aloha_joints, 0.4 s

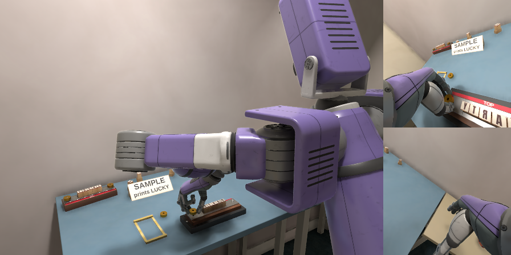R joints 25 81 12 126 -114 71 -144, 450 -351 184, 0 0 -100, 100 0 0, 96, tips 15 -12 123, 21 106 124, 4 106 125, -13 107 122. L joints 114 49 -112 136 44 -103 139, 402 200 59, 0 0 -100, -68 -73 0, 17, tips 15 -31 124, 23 -62 125, 6 -63 126, -10 -43 56. Torso joints 405. Base. Camera -280 579 561, 84 -47 -27, -49 -87 -1
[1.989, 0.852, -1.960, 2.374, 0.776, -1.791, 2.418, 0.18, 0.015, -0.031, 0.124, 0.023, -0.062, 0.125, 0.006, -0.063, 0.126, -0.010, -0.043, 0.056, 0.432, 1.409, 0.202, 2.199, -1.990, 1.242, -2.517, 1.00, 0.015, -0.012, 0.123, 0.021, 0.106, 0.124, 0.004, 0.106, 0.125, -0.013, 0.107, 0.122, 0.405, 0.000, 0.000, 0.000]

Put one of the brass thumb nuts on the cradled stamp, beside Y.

[1.990, 0.878, -1.984, 2.395, 0.720, -1.753, 2.361, 0.02, 0.017, -0.050, 0.118, 0.023, -0.054, 0.123, 0.006, -0.053, 0.121, -0.010, -0.043, 0.056, 0.430, 1.407, 0.206, 2.201, -1.990, 1.245, -2.517, 1.00, 0.015, -0.012, 0.123, 0.021, 0.106, 0.124, 0.004, 0.106, 0.125, -0.013, 0.107, 0.122, 0.405, 0.000, 0.000, 0.000]
